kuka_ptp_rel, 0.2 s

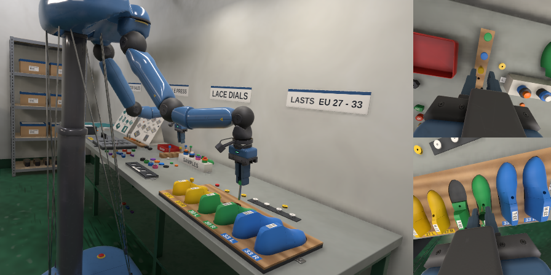R joints 73 39 60 8 -96 -71, 283 -765 156, 14 0 -99, -1 -100 0, 16. L joints -3 25 74 0 -91 3, 619 190 111, 14 0 -99, 0 -100 0, 28. Torso joints 816. Base. Camera -393 -1423 436, 60 79 -15, 80 -59 9

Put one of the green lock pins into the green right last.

R: PTP_REL {A1 0.24, A2 0.30, A3 -2.91, A4 0.00, A5 2.52, A6 -0.58}
R: GRIP(0.1)
L: PTP_REL {A1 -0.08, A2 -0.01, A3 0.05, A4 -0.05, A5 -0.04, A6 0.07}
